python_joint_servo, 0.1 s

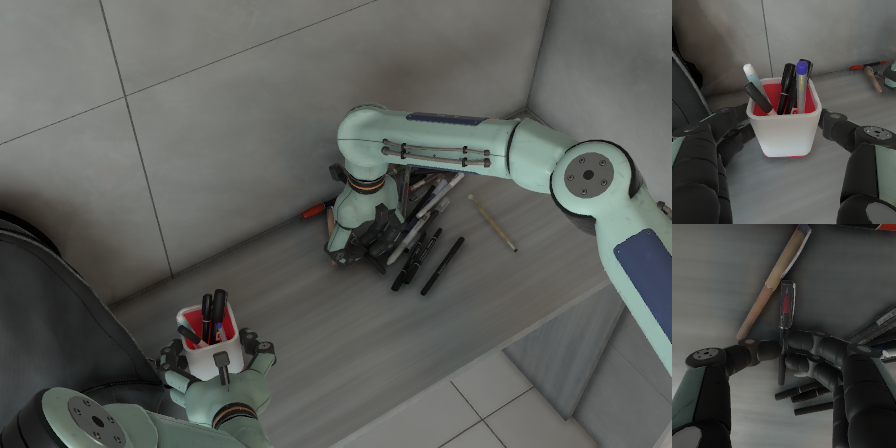R joints 14 73 36 54 146 -84 -43, 763 -203 8, -1 0 -100, 5 -100 0, 4, tips 0 -14 159, 15 12 160, -15 13 160. L joints 11 54 11 126 16 -73 78, 692 121 72, 89 -22 -41, -24 -97 0, 77, tips 0 51 177, 15 -48 178, -15 -48 178. Torso joints 469. Camera 61 307 1105, 54 -35 -76, -54 -84 0
right.servo_j([0.244, 1.268, 0.622, 0.950, 2.544, -1.469, -0.742])
right.gripper.move(0.004)
right.move_thumb(0.000, -0.014, 0.159)
right.move_index(0.015, 0.012, 0.160)
right.move_middle(-0.015, 0.013, 0.160)
left.servo_j([0.198, 0.950, 0.198, 2.204, 0.279, -1.267, 1.361])
left.gripper.move(0.077)
left.move_thumb(0.000, 0.051, 0.177)
left.move_index(0.015, -0.048, 0.178)
left.move_middle(-0.015, -0.048, 0.178)
torso.move(0.469)

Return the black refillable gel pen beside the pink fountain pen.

right.servo_j([0.248, 1.267, 0.620, 0.961, 2.534, -1.453, -0.735])
right.gripper.move(0.000)
right.move_thumb(0.000, -0.011, 0.157)
right.move_index(0.015, 0.010, 0.159)
right.move_middle(-0.015, 0.010, 0.159)
left.servo_j([0.198, 0.949, 0.198, 2.204, 0.278, -1.266, 1.361])
left.gripper.move(0.062)
left.move_thumb(0.000, 0.035, 0.175)
left.move_index(0.015, -0.037, 0.177)
left.move_middle(-0.015, -0.037, 0.177)
